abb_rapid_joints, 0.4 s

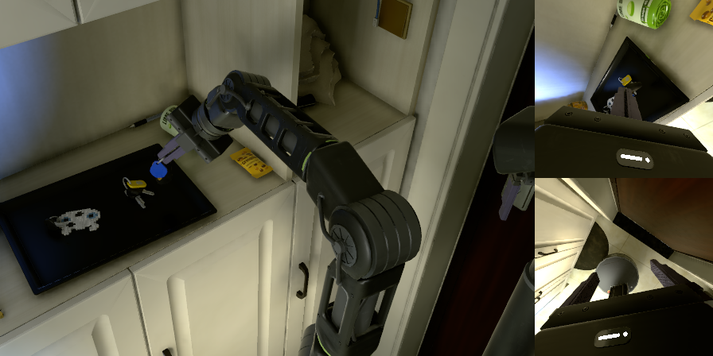R joints -90 20 -90 102 1 78 -1, 434 -198 1148, 0 0 -100, 0 -100 0, 110. L joints -101 29 -135 104 -23 51 -47, 400 532 1255, 24 62 -75, -28 -70 -66, 3. Torso joints 589. Camera -447 264 1985, 74 7 -67, 11 -99 2
T_ROB_R: MoveAbsJ [-89.6,20.5,-90.0,101.9,0.5,77.9,-0.5], vmax, fine, tool0;
T_ROB_R: g_MoveTo 110.0;
T_ROB_L: MoveAbsJ [-100.6,29.0,-135.2,104.1,-23.0,51.5,-47.3], vmax, fine, tool0;
T_ROB_L: g_MoveTo 2.9;
Set_torso [589.0];

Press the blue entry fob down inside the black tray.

T_ROB_R: MoveAbsJ [-89.5,20.5,-89.9,101.9,0.5,77.9,-0.5], vmax, fine, tool0;
T_ROB_L: MoveAbsJ [-90.3,16.9,-132.1,93.2,-27.6,49.5,-50.3], vmax, fine, tool0;
T_ROB_L: g_MoveTo 4.3;
